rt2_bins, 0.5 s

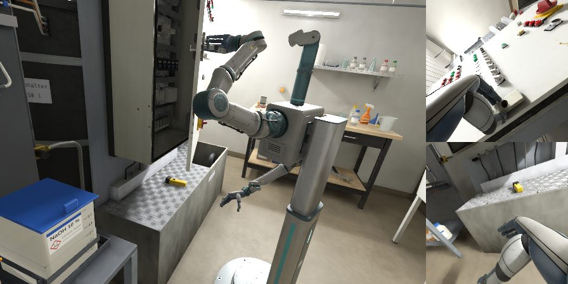R 298 18 522, -30 76 -58, 94 32 -7, 93, tips 15 -10 122, 21 103 119, 4 105 123, -13 105 119, -28 102 98. L 385 276 1405, 72 69 -8, -69 72 1, 21, tips 15 -30 121, 20 -66 123, 5 -66 123, -13 -66 120, -28 -61 108. Camera -351 972 1352, 63 -70 -34, -71 -69 12

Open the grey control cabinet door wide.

0 128 128 128 128 128 128 0 128 128 128 128 128 128 128 128 128 128 128 128 128 128 128 91 83 128 127 128 156 237 129 128 128 128 128 128 127 128 129 128 128 128 128 128 128
